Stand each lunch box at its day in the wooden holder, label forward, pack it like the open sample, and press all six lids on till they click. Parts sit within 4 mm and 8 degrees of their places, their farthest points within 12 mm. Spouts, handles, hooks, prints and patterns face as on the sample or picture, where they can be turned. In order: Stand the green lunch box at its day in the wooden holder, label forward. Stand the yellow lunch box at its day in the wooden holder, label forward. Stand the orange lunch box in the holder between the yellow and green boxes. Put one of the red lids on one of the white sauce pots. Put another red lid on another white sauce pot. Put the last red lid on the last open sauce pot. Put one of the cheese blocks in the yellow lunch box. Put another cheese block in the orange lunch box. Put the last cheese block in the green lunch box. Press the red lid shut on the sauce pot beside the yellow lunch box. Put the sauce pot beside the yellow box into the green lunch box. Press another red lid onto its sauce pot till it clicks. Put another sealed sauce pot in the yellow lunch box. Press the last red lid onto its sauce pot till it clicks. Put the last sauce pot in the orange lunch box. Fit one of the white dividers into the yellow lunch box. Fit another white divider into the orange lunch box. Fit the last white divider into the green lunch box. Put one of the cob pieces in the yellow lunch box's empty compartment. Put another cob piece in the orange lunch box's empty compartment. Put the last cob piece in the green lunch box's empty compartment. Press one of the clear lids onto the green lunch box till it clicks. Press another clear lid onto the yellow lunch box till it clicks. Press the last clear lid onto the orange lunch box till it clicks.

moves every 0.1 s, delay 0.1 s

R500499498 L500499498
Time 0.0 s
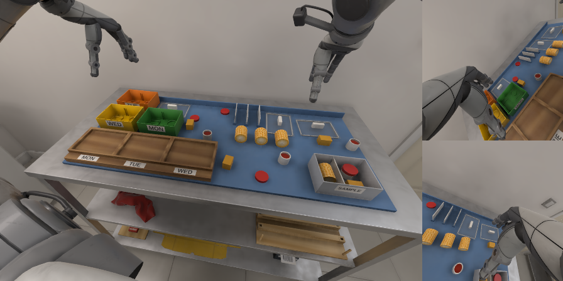C543 R566554361500600500548500588103t509490633i525612635m507613635r489613631e616525280 L435545375500600500452500412103t509510633i525388635m507387635r489387631e368550313 E528543

hold
R499500497500500502500
R496502496500500506500
R492504494500500510500e505505497
R489504492499501513500e506504496
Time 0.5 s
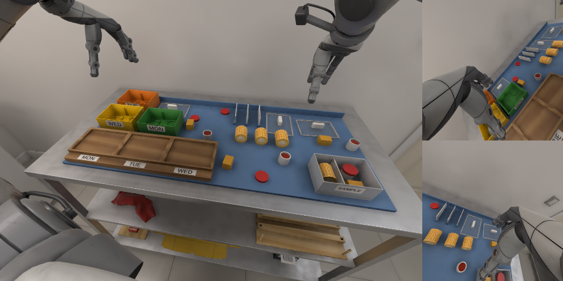C543 R565555361494600500548503588103t509490633i525612635m507613635r489613631e617526280 L435545375500600500452500412103t509510633i525388635m507387635r489387631e368551313 E528543

R486504489498502517500e508507495
R482503486497502522500e511511493
R480501484496503526500e513511490
R479497482495505529500e514513489
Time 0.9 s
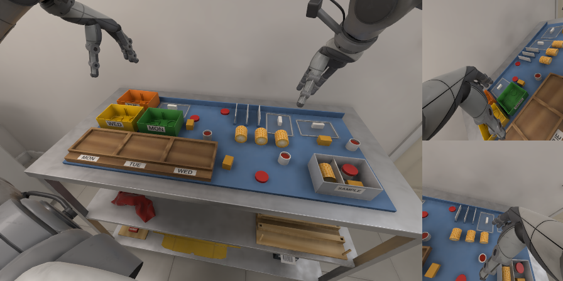C543 R556557356467594497547519586103t509490633i525612635m507613635r489613631e621529277 L435545375500600500452500412103t509510633i525388635m507387635r489387631e368551313 E528543

R477492480493507533500e515516488
R477485479491509537500e517516485
R480478478488511540500e518518483
R485470478485513543500e518518481
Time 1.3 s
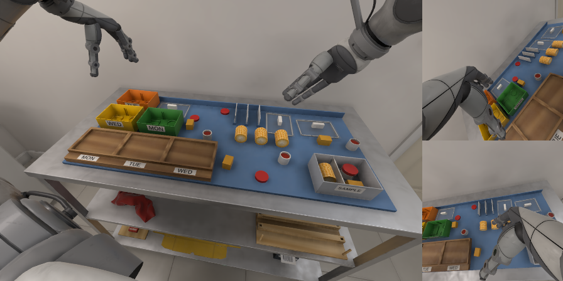C543 R544551348425566495539551577103t509490633i525612635m507613635r489613631e627534271 L435545375500600500452500412103t509510633i525388635m507387635r489387631e368551313 E528543

R491463480482515545500e518519479
R500456484478516547500e518520477
R511452489474517550500e517521476
R523450495470518551500e518521473
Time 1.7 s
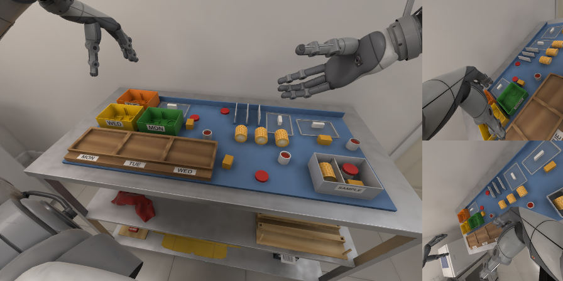C543 R540532341400505506507586550103t509490633i525612635m507613635r489613631e635540262 L435545375500600500452500412103t509510633i525388635m507387635r489387631e368550313 E528543

R536452501467518552500e517520471
R548458506463518553500e516521470
R560467512460518554500
R569480516458517554500e513518469
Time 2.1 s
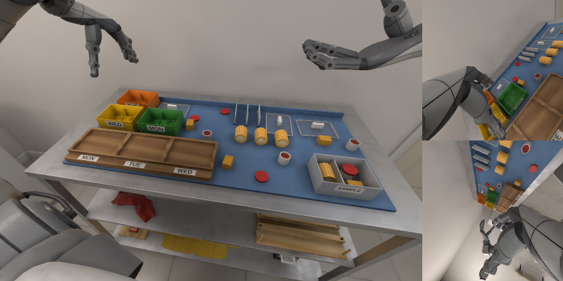C543 R558510345428448546446584510103t509490633i525612635m507613635r489613631e643547249 L435545375500600500452500412103t509510633i525388635m507387635r489387631e368551313 E528543

R576495518457516555500e512514466
R579511516456515555500e511512464
R579525511457515554500e509514464
R575535502459516551500e508511459
